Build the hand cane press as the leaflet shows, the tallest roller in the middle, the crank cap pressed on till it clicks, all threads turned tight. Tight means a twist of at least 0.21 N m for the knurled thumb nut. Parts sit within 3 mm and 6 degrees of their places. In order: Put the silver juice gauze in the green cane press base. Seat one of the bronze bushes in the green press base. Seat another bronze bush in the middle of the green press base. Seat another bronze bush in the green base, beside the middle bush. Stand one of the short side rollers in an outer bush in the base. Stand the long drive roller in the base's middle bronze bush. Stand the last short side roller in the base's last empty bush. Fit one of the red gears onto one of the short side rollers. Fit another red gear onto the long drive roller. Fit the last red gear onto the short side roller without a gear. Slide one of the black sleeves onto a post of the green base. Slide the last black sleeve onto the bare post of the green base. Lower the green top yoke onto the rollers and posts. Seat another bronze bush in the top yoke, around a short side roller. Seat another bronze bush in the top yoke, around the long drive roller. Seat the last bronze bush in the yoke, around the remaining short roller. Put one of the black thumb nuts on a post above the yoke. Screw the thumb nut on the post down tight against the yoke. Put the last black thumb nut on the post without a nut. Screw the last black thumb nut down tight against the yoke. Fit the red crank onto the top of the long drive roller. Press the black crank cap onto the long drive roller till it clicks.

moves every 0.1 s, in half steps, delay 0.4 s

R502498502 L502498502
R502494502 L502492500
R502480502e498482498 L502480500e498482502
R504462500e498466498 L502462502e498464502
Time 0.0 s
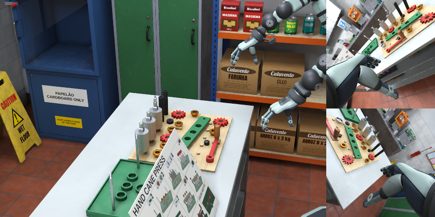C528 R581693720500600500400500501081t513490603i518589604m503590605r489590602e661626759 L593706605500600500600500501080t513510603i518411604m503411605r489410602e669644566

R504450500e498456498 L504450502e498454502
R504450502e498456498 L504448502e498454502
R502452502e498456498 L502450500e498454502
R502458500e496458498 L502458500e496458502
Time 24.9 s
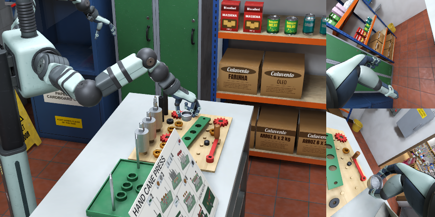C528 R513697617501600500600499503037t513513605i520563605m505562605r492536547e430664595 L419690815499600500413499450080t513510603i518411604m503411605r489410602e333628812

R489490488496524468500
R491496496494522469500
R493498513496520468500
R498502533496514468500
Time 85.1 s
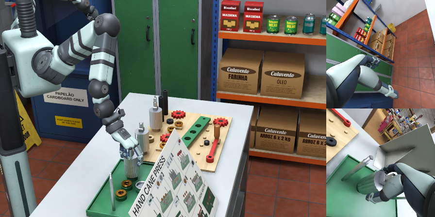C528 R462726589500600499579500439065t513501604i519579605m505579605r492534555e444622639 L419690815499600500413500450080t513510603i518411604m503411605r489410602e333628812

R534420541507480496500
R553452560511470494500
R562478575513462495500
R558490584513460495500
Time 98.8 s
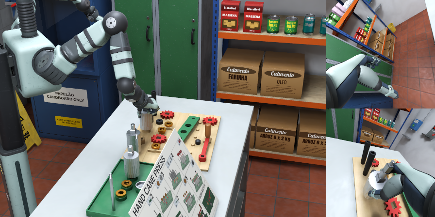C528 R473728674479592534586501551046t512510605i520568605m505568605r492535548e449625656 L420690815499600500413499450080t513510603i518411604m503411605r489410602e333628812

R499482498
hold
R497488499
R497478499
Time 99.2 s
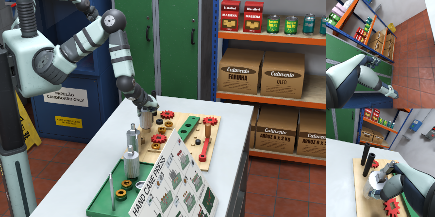C528 R473726674479592534586501551046t511510605i520568605m505568605r491535547e448623656 L419690815499600500413499450080t513510603i518411604m503411605r489410602e333628812

R498468496t508546482r500501500
R504458491502504499500
R512456477500510500500
R528460452499518498500e488490491
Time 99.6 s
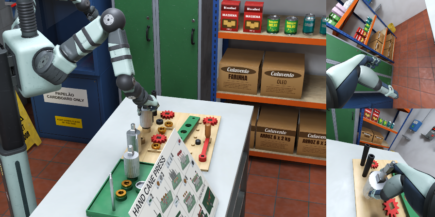C528 R474725674479592534586501551046t511510605i520568605m505568605r491536547e447622657 L420690815499600500413499450080t513510603i518411604m503411605r489410602e333628812

R542466431499524498500e494496481
R548466421500528500500e494496469
R546464418500528500500e492494465
R535462414500530500500e489492467
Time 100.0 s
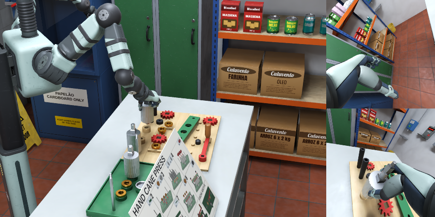C528 R476718670481592535589501546046t513510605i520568605m505568605r491536547e444618656 L419690815499600500413499450080t513510603i518411604m503411605r489410602e333628812

R523460414497530499500e483490468
R511458412497530499500
R502456412500530500500
R494456410500530500500
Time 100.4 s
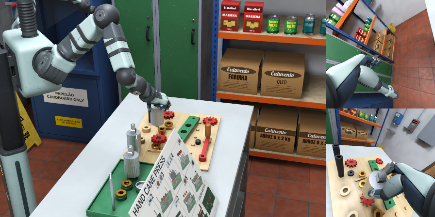C528 R487713654488592538596501528046t513510605i520568605m505568605r491536547e443617651 L420690815499600500413499450080t513510603i518411604m503411605r489410602e333628812

R488458408500530500500
R484458408500528500500
R480456410497528499500
R479454413497528499500
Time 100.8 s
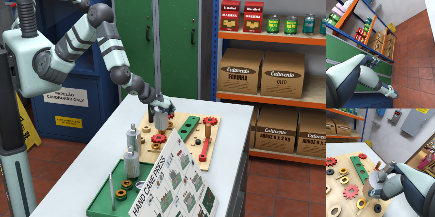C528 R490706635497592540600501505046t513510605i520568605m505568605r491536547e438614643 L420690815499600500413499450080t513510603i518411604m503411605r489410602e333628812

R478456414500528500500e487496484
R472456413500530500500e501504490
R466458414498530501500
R459456418498530501500e495500491
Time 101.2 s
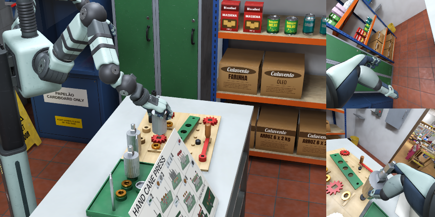C528 R487699615505592539599501484046t513510605i520568605m505568605r491536547e433611637 L420690815499600500413499450080t513510603i518411604m503411605r489410602e333628812

R449458423500530500500e495502491
R438460429499530498500e485494490
R430464436499530498500e474488487
R422474442498530501500e474488487
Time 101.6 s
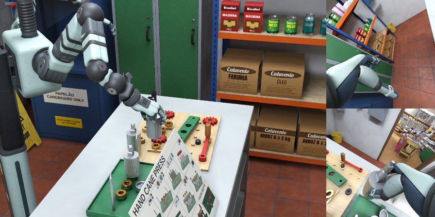C528 R482692596513592537593502463046t513510605i520568605m505568605r491536547e431611634 L420690815499600500413499450080t513510603i518411604m503411605r489410602e333628812

R424490448498528501500e479494482
R438512461500520500500e498508476
R455530472500514500500e518526474
R472538483500510500500e520528475
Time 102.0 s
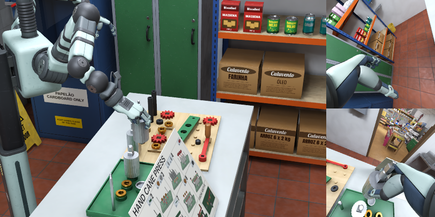C528 R470686581521592533582501443046t513510605i520568605m505568605r491536547e428610631 L420690815499600500413499450080t513510603i518411604m503411605r489410602e333628812

R484538493e511522478
R490536499500502500500e506518478
R489536501e507518480
R492534502
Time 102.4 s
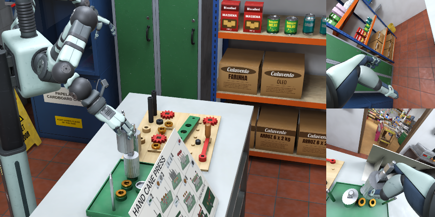C528 R459691573525592529574501432046t513510605i520568605m505568605r491536547e427611627 L419690815499600500413500450080t513510603i518411604m503411605r489410602e333628812

R494536501e520530482
R496536502e525536484
R496538500e517532481
R496534502e505524481
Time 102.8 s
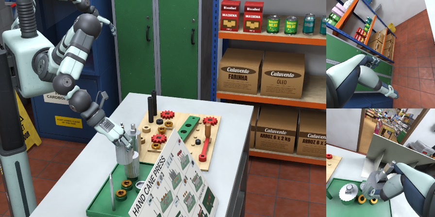C528 R458702572526592529572502431046t513510605i520568605m505568605r491536547e430616622 L420690815499600500413499450080t513510603i518411604m503411605r489410602e333628812

R494528501e502520483
R493520504e501516486
R494514501e501510490
Re500504496
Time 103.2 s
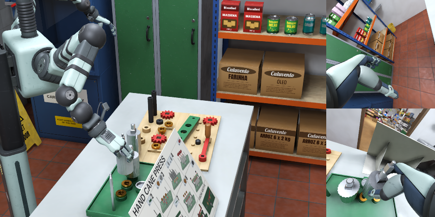C528 R458712572525592529572502431046t513510605i520568605m505568605r491536547e434623617 L420690815499600500413499450080t513510603i518411604m503411605r489410602e333628812

hold
R496488502
R495488503
hold
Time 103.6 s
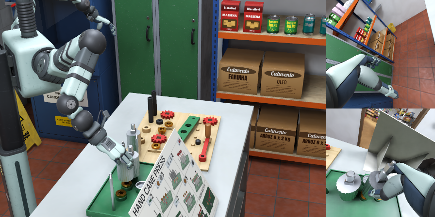C528 R457719572526592529572502431046t513510605i520568605m505568605r491536547e434627614 L419690815499600500413500450080t513510603i518411604m503411605r489410602e333628812

R495490507497496499500
R497494511496494500500
R496494514
R497494511
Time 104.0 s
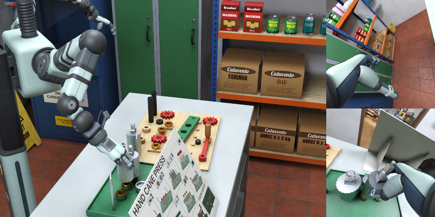C528 R458719572526592529572502431046t513510605i520568605m505568605r491536547e434627614 L420690815499600500413499450080t513510603i518411604m503411605r489410602e333628812

R495494507
R494496506
R495500503
R496504500
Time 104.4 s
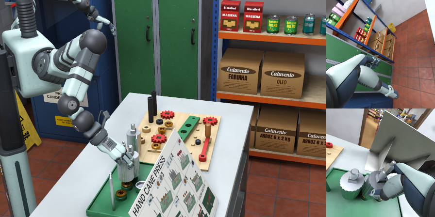C528 R458719574524593528574501433046t513510605i520568605m505568605r491536547e435627614 L420690815499600500413499450080t513510603i518411604m503411605r489410602e333628812

R496506500
R494508501
R494506501
R494504501
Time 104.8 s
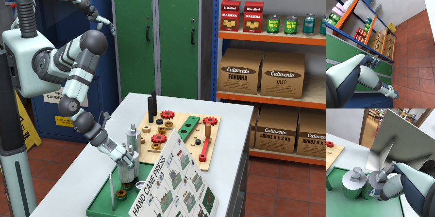C528 R458721575524593528574501433046t513510605i520568605m505568605r491536547e435628614 L420690815499600500413499450080t513510603i518411604m503411605r489410602e333628812

R496496502
hold
hold
hold
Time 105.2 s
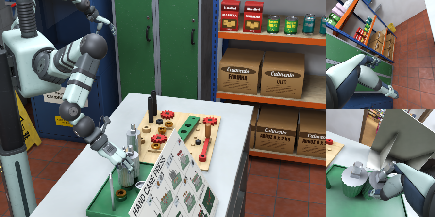C528 R458725575524593528574501433046t513510605i520568605m505568605r491536547e435630612 L420690815499600500413499450080t513510603i518411604m503411605r489410602e333628812

hold
R496498502t504532492i498483498m500484496
Rt501508500i499496500m500496500
Rt500499500i500501500m500501500
hold
Ri500501500m500501500
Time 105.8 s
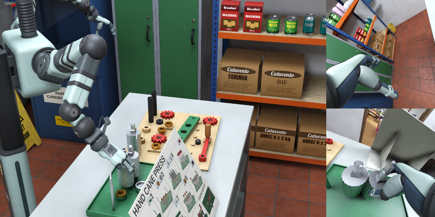C528 R458726575525593528574500433046t513510605i520568605m505568605r491536547e435631611 L420690815499600500413499450080t513510603i518411604m503411605r489410602e333628812

Rt500500499
Rt500497499i500503500m500503500
Rt500494499i500507499m500507499r500499503
Rt500492500i500511500m501511499r501498505
Rt500495500m500508499r501498505
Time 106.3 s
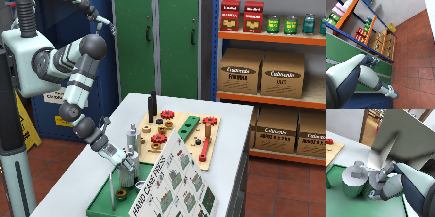C528 R458726575525593528574500433051t513507605i520570605m505570606r491536547e435631611 L419690815499600500413500450080t513510603i518411604m503411605r489410602e333628812

Ri500503500m500503500r500499505
Rt500501500i500498500m500499500r500499504
R497484499i500497500m500497500
R497446499i500497500
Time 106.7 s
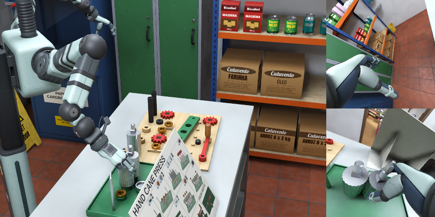C528 R458726575525593528574500433062t513502604i520577605m505577605r491535549e435631611 L419690815499600500413499450080t513510603i518411604m503411605r489410602e333628812

R497410504497496499500m500498500r500500501
R497396515496488500500
R499408530495476498500t500499500i500501500m500501500
R504442553489454497500e474458523
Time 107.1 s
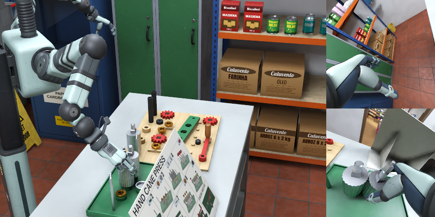C528 R457725575525593528574501433066t513501604i520579605m505579605r492534555e435630612 L419690815499600500413499450080t513510603i518411604m503411605r489410602e333628812

R507476571485434497500e472468511
R508496580483424498500e471474505
R508504585480422497500e484482509
R507508587480422497500e492486514
